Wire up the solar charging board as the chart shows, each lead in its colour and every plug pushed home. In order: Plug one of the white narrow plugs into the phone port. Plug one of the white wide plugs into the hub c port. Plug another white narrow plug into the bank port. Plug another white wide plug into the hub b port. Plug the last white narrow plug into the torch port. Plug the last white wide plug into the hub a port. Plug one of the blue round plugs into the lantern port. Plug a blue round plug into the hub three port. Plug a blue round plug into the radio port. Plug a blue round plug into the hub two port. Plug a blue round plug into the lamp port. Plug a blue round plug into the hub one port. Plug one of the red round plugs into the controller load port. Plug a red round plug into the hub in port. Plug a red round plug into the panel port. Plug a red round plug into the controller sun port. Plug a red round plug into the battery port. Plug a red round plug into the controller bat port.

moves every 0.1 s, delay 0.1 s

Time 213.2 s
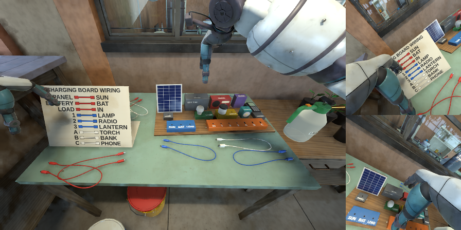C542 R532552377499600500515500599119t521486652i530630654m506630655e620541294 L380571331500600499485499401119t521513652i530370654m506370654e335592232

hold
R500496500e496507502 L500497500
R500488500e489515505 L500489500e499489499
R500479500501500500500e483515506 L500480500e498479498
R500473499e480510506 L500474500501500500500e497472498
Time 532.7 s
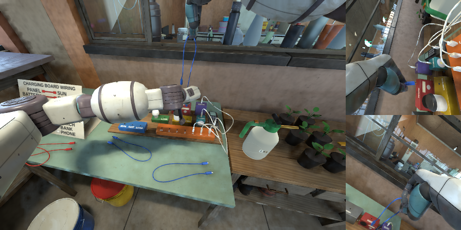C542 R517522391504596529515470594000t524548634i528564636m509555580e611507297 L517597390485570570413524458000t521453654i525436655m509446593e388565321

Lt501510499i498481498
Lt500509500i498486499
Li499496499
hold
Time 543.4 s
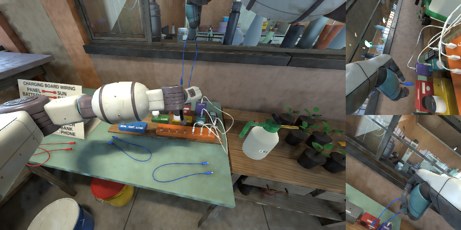C542 R517522391504596529515470594000t524548634i528564636m509555580e611507297 L518597388485570570413524458010t522463654i523420655m509446593e389566322

Lt500495500i501505500
Lt499495500i500505500
Lt499495500i500505500
Lt500495500i501505500
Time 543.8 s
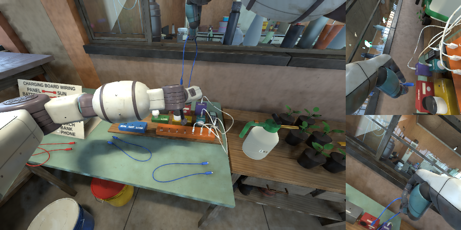C542 R517522391504596529515470594000t524548634i528564636m509555580e611507297 L518597389485570570413524458000t522456654i524426655m509446593e389565322

Lt500495500i500505500
Lt500499500i500501500
Lt501494498i501506498m500500499
Lt501489497i502510497m500500496
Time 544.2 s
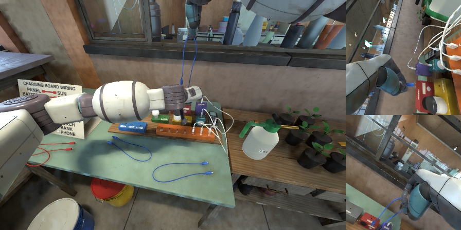C542 R517522391504596529515470594000t524548634i528564636m509555580e611507297 L518597389485570570413524458000t521453654i524430656m509446593e389565322

Lt501487496i502512496
R500503500 L500502500m500500496
R502515500 L502510501499500500500m500500496
R505529501 L505520501499500501500m500500496
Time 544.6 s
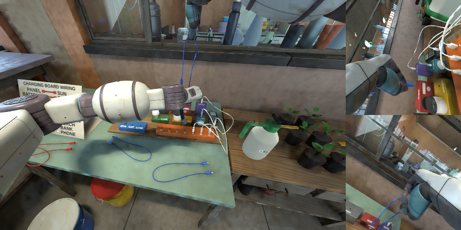C542 R517522391504596529515470594000t524548634i528564636m509555580e611507297 L518597389485569570413524458000t521452654i525431655m509446589e389565322

R507541502e512520498 L508529502498500502500m500500496
R508545502e511520498 L508532502498500502500
R506539501e510518498 L506531502498500502500m500500496
R503532500e506517500 L503527501
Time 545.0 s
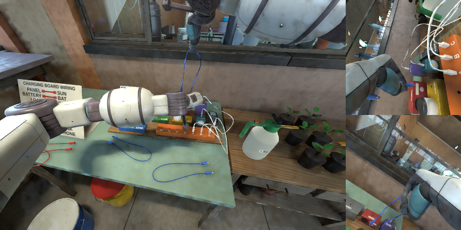C542 R520539392504596529515470594000t524548634i528564636m509555580e615516296 L521608389483571568412521457000t521452654i524431655m509446583e393571322

R500523500e504512500 L501523500499500501500m500500496
R500521500 L500521499
R500513500 L501513501499500501500m500499498e502502500
R501511500 L501512500
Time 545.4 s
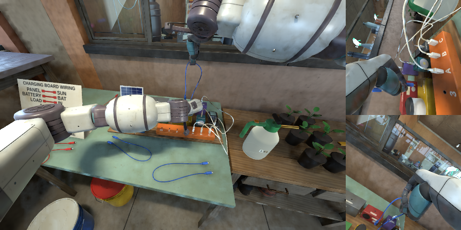C542 R521548392504595529515470594000t524548634i528564636m509555580e617520296 L522617389482572567412519457000t521452654i524431655m509445579e395574322

R501506500
L500503499
hold
hold
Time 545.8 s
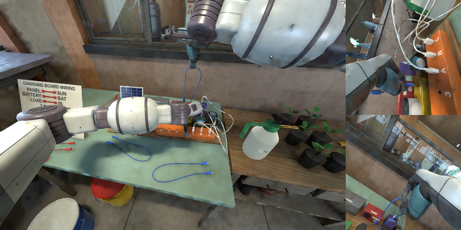C542 R521550392504596529515470594000t524548634i528564636m509555580e617521296 L522620389482572567412518456000t521452654i524431655m509445579e395575322

hold
hold
hold
hold
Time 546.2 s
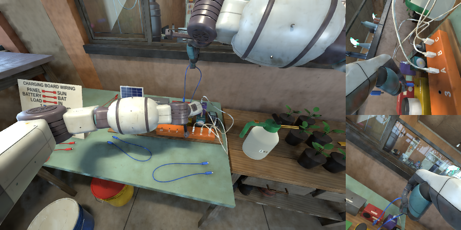C542 R521550392504596529515470594000t524548634i528564636m509555580e617521296 L522620389482572567412518456000t521452654i524431655m509445579e395575322

hold
L499502499500500501500
L499503499499500502500
L500503498499500502500
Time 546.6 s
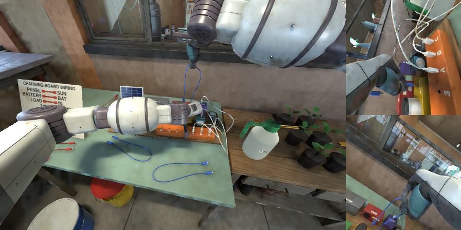C542 R521550392504596529515470594000t524548634i528564636m509555580e617521296 L522620389481572567412517456000t521452654i524431655m509445579e395575322

L500502499499500502500
L500503499
L500502501
L501503502
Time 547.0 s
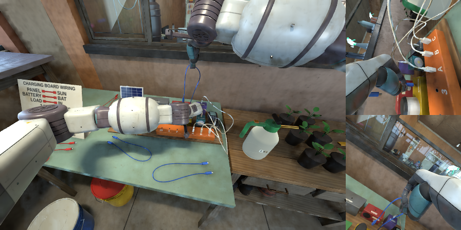C542 R521550392504596529515470594000t524548634i528564636m509555580e617521296 L521621389479572566411515456000t521452654i524431655m509445579e396574322

L501503503
L500503503
L500503503
L500504502
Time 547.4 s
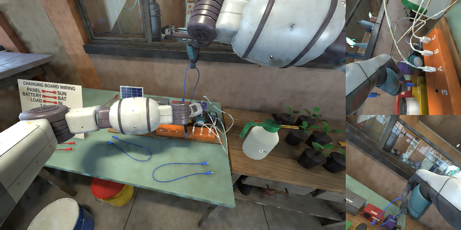C542 R521550392504596529515470594000t524548634i528564636m509555580e617521296 L522622390479572566411515456000t521451654i524431655m509445579e396575322

L500504500
R500501500 L499505498501500498500
L498505496
L498505497501500498500
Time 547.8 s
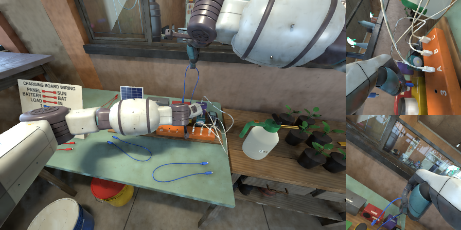C542 R521550392504596529515470594000t524548634i528564636m509555580e617521296 L522623390481572567412517456000t519451653i524431655m509445579e396576322

hold
hold
hold
L499506500500500500500t504487496i503514496
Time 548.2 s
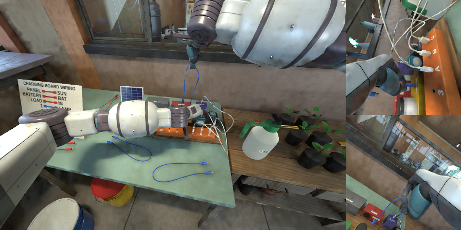C542 R521550392504595529515470594000t524548634i528564636m509555580e617521296 L522624389482572567412518457000t519451653i524430655m509445579e395577321

L499508499502500500500t504486495i503515495
L499509499
L499510499
L498511500500500500500
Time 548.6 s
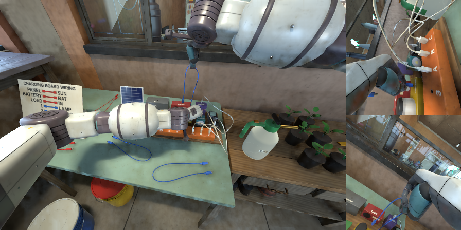C542 R521550392504595529515470594000t524548634i528564636m509555580e617521297 L522624389482570569412520457000t518449653i525430656m509445579e395579321

L497512501500500499500
L497512501e497503497
L497509501500500499500e497501498
R500500501 L497509500500500498500
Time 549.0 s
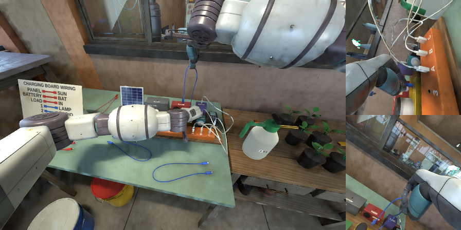C542 R521551392504595529515470594000t524548634i528564636m509555580e617521297 L522626389483570570412522458000t518449652i525430656m509445579e394581320

hold
L499508501498500501500
L500507502497500504500
hold
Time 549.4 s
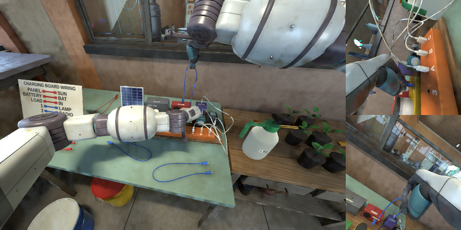C542 R521550392504595529515470594000t524548634i528564636m509555580e617521297 L522626389484570570412522458000t518449652i525430656m509445579e394580320

hold
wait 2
L499504501
L499502501
L499502501
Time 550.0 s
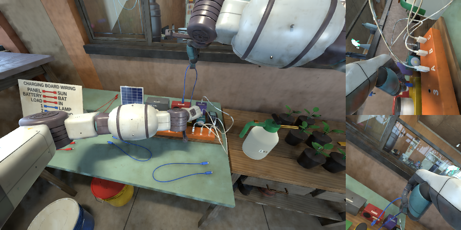C542 R521550392504595529515470594000t524548634i528564636m509555580e617521297 L522626389483570569412521458000t518449652i525430656m509445579e394579320

hold
hold
L500500500500500500500
hold
hold
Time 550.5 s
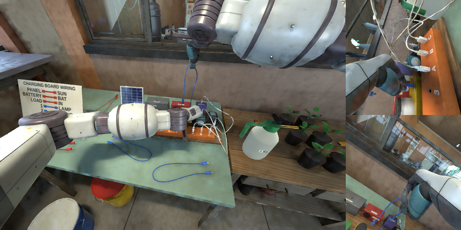C542 R521550392504595529515470594000t524548634i528564636m509555580e617521296 L522625389483570569412520458000t519450653i525430656m509445579e394579320

hold
Lt504488496i502514495m500500501
Lt503497498i500506497m500501505
Lt503509500i499495499m500502509
Lt502514501i498489500m500500508
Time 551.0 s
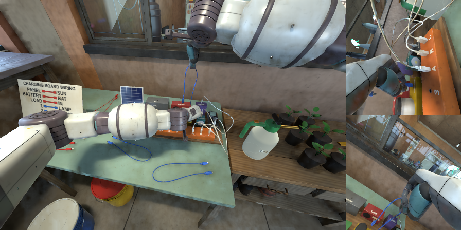C542 R521550392504596529515470594000t524548634i528564636m509555580e617521296 L522625389483570569412520458000t519451653i525430655m509445582e394579320

Lt502514501i498488500m500500508
L500500500t500509501i498492500m499499506
Lt500503500i499498500m500501504
Lm500500502
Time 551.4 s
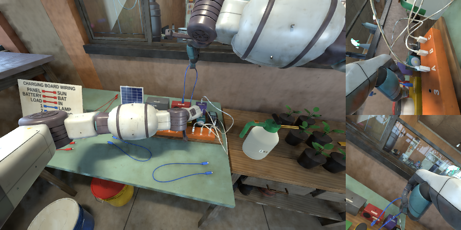C542 R521550392504596529515470594000t524548634i528564636m509555580e617521296 L521625389483570569412520457012t521465653i523419655m509446592e394579320

Lt500499500m500500501
hold
L501498497
L502491490500500501500
R501502497499500500500 L503484483500501501500
R503507490495500501500 L502480481500505501500
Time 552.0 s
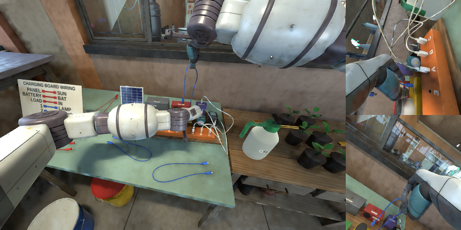C542 R521550392504596529515470594000t524548634i528564636m509555580e617521296 L522624387483570569412520458012t521464653i523419655m509446593e394579320

R505512482492500501500 L500481481500510501500
R507515477489500501500 L497482484500514501500e477478496
R507517476488500502500 L493484486500517502500
R507517478488500502500 L491485488500519502500
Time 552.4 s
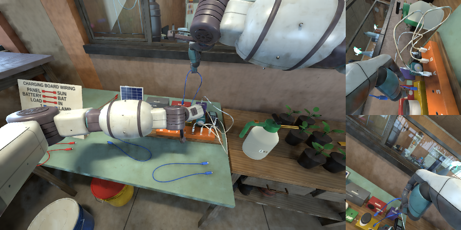C542 R522555385503598520515480597000t524548634i528564636m509555580e619522295 L522616380490570571407519469011t521464653i523419655m509446593e389573319

R506515480490500501500e507502495 L490485488500519502500
R505512483491500501500e505500496 L488486489500519501500
R505509486493500501500 L487486489500519501500
R504508489494500501500 L487487489500519501500
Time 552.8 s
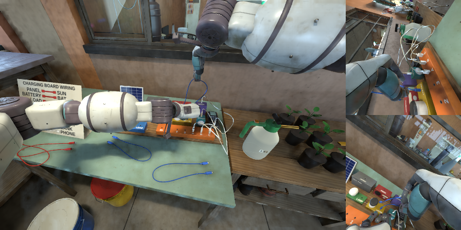C542 R525561375500600505515495599000t524548634i528564636m509555580e623524292 L518609374509569572401516497011t521464653i523419655m509446593e374558315

R502506492496500500500 L487487489500518502500
R501503496 L487489490499517502500e485450493
R500500499499500500500 L488491491499516501500e491445495
L489492493499514501500
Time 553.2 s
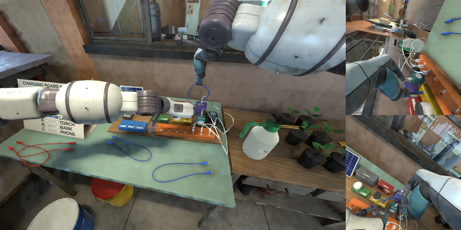C542 R526563372500600501515499599000t524548634i528564636m509555580e624524291 L514604369525568569403513522011t521464653i523419655m509446593e368541311

L491494493499512501500
L493495495499509501500
L494497497499506501500
L496498499499503501500
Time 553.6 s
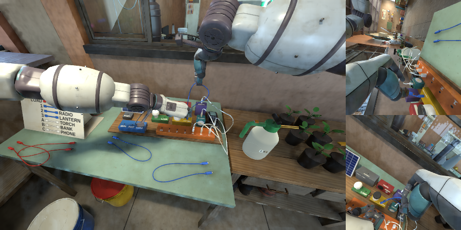C542 R526563372500600500515500599000t524548634i528564636m509555580e624525291 L511602367534568565407512536011t521464653i523419655m509446593e368525311

hold
hold
hold
hold
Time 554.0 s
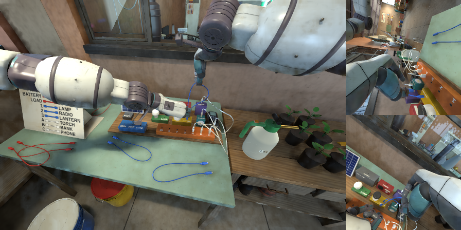C542 R526563372500600500515500599000t524548634i528564636m509555580e624525291 L510602366535569563408512538011t521464653i523419655m509446593e370518311

hold
L500500500
hold
hold
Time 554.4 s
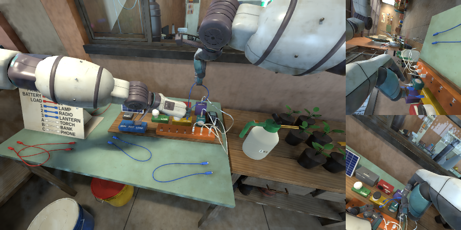C542 R526563372500600500515500599000t524548634i528564636m509555580e624525291 L510602366535569563408512538011t521464653i523419655m509446593e370517311

hold
hold
hold
hold
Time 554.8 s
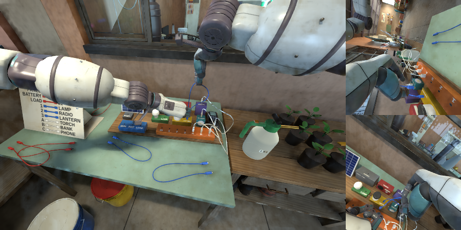C542 R526563372500600500515500599000t524548634i528564636m509555580e624525291 L510602367535569563408512538011t521464653i523419655m509446593e370517311

hold
hold
hold
hold
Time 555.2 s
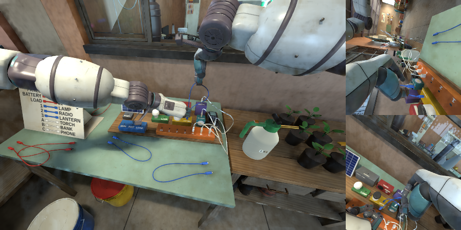C542 R526563372500600500515500599000t524548634i528564636m509555580e624525291 L510602367535569563408512538011t521464653i523419655m509446593e370517311

hold
hold
hold
L505502502502501500500
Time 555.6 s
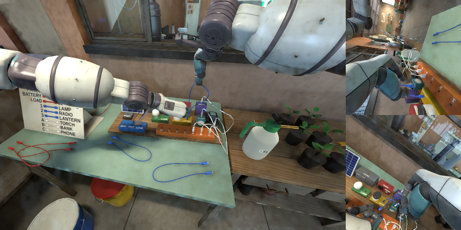C542 R526563372500600500515500599000t524548634i528564636m509555580e624525291 L510602367535569563408512538011t521464653i523419655m509446593e370517311

L511504505503501500500
L513506507503500501500
L512507509503500501500
L508508509504500500500
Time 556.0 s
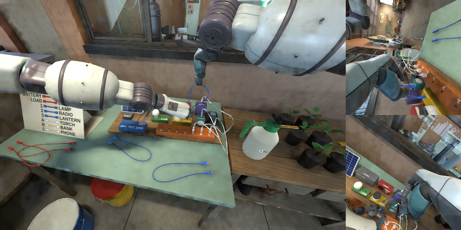C542 R526563372500600500515500599000t524548634i528564636m509555580e624525291 L514603369535567565408510539011t521464653i523419655m509446593e372523313

R500500500 L505508508504500500500
L502507507
L503504505502500500500
L502503503
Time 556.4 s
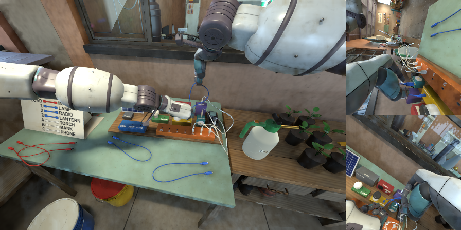C542 R526563372500600500515500599000t524548634i528564636m509555580e624525291 L517606372535565568408508540011t521464653i523419655m509446593e373530315

hold
hold
hold
L500500499
L500501498
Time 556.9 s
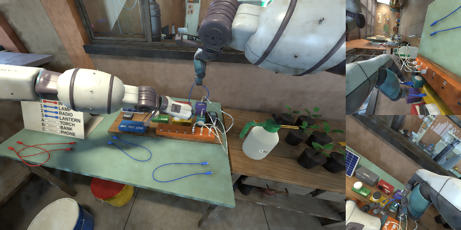C542 R526563372500600500515500599000t524548634i528564636m509555580e624525291 L517607372535564568408508540011t521464653i523419655m509446593e373531315

hold
hold
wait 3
L500500499
L500499498
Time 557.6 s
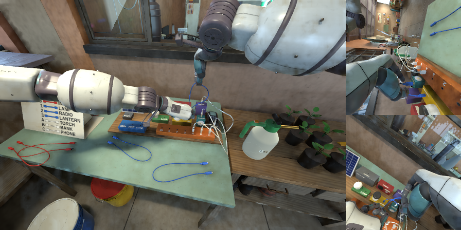C542 R526563372500600500515500599000t524548634i528564636m509555580e624525291 L517607372535564568408508540011t521464653i523419655m509446593e373532315

hold
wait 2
Lt500496500i500504500
Lt500494500i501506500
L500500501i501506500
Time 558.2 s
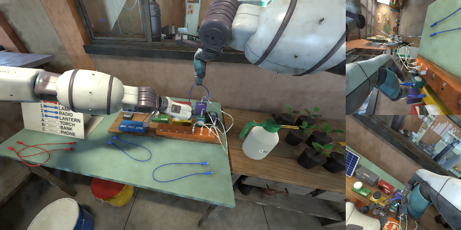C542 R526563372500600500515500599000t524548634i528564636m509555580e624525291 L517607371535564568408508540010t521464653i523420655m509446593e373532315

Lt500495500i501506500
Lt500495500i500506500
Lt500495500i501506500
Lt500495500i501506500
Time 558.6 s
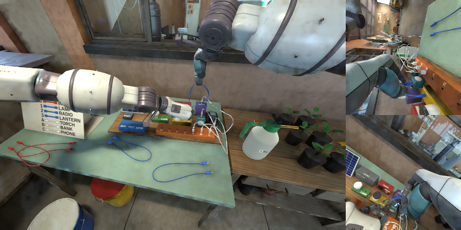C542 R526563372500600500515500599000t524548634i528564636m509555580e624525291 L517607372535564568408508540000t521457654i524428655m509446593e373532315

Lt500495500i501506500
Lt500497499i500503499
Lt500492497i501509497m500500498
Lt501487496i502513496m500501496
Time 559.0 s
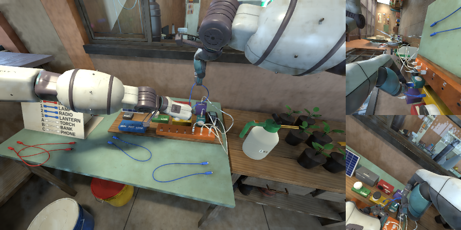C542 R526563372500600500515500599000t524548634i528564636m509555580e624525291 L517607372535564568408508540000t521454654i525431656m509446593e373532315

hold
Lm500500496
Lt501489497i502511497m500500496
Lt501492498i501507498m500500496
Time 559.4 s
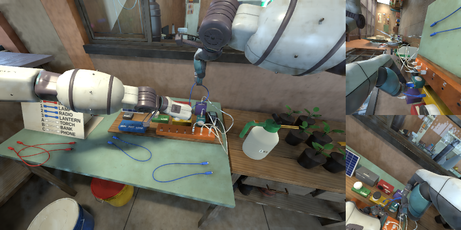C542 R526563372500600500515500599000t524548634i528564636m509555580e624525291 L517607372535564568408508540000t521453654i525433656m509446589e373532315

Lt501493498m500500496
Lt501492498i501507498
Lt501491498i501507498m500499498
Lm500499500
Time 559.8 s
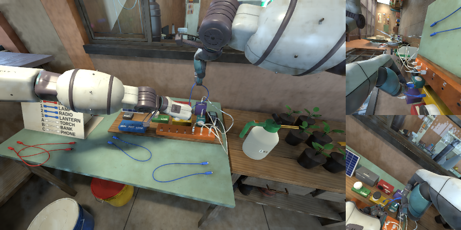C542 R526563372500600500515500599000t524548634i528564636m509555580e624525291 L517607372535564568408508540000t521454654i525434656m509446584e373532315

R499507497 L499504497499500500500
R498520493 L497512493498500498500
R497531490 L496519491497500497500
R496535490e503514499 L495522491496500496500t501489497i501508498
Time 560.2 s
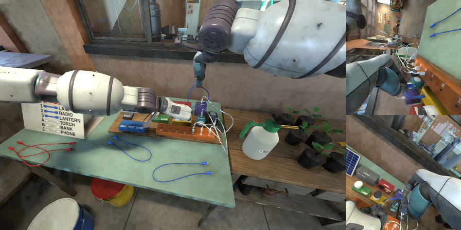C542 R525567371500600500515500599000t524548634i528564636m509555580e624526291 L516609370535565567409509539000t521455654i525434655m509445584e372534315

R497531492 L497521493496500496500t501490497i501507498
R498524496 L498519496496500497500
R500518498 L499516498497500498500
R500512499 L500511500498501498500
